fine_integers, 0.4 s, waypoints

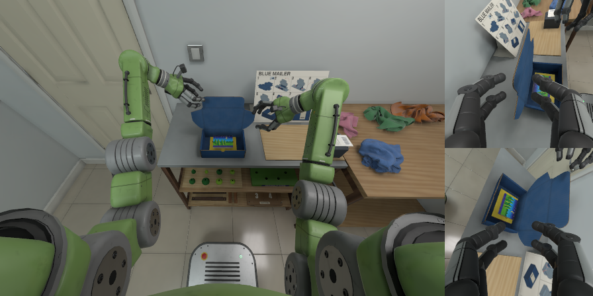R 591 -152 1108, 37 59 -71, 77 24 60, 44, tips 18 -30 146, 18 30 146, -18 30 146, -18 -30 146. L 691 110 1148, 29 -71 -64, -96 -22 -20, 44, tips 18 30 147, 18 -30 147, -18 -30 147, -18 30 147. Base. Camera 108 0 1528, 61 1 -79, 1 -100 0
59058,-15154,110784,15312,24719,11857,4352,1812,-2965,14643,1842,2987,14632,-1842,3001,14627,-1842,-2978,14641,69085,11031,114768,19167,-16820,10703,4420,1837,2997,14660,1842,-3023,14683,-1842,-3045,14683,-1842,3038,14660,0,0,0

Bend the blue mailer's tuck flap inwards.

65248,-14714,114807,21477,22738,13176,4369,1811,-2958,14574,1842,2982,14615,-1842,3035,14631,-1842,-2980,14625,69238,11079,114632,19170,-16804,10700,4422,1837,2988,14659,1842,-3002,14682,-1842,-3069,14681,-1842,3034,14660,-1,8,1
